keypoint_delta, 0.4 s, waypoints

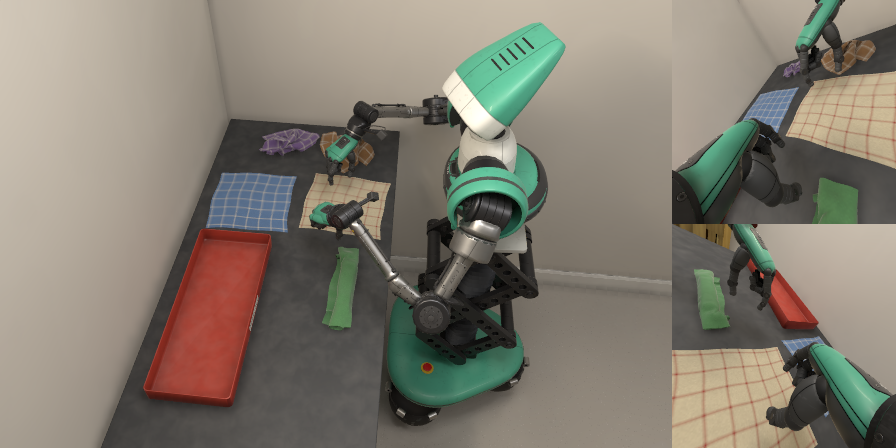R 13 1274 1371, -2 99 -15, -79 -10 -60, 39, tips 15 10 124, 15 84 125, 6 44 75, -10 40 66, -22 39 60. L -19 1271 1153, 2 99 14, 61 10 -78, 39, tips 15 -10 124, 15 -84 125, 6 -44 74, -10 -40 66, -21 -39 60. Base. Camera 2229, 0 74 68, 100 0 0

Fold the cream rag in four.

R509511519508498492490499504t500501500i500499500m500500500r500500499l500500500 L504511518511499504492500499t501499500i500501500m500500499r500500500l500500500 B500500500
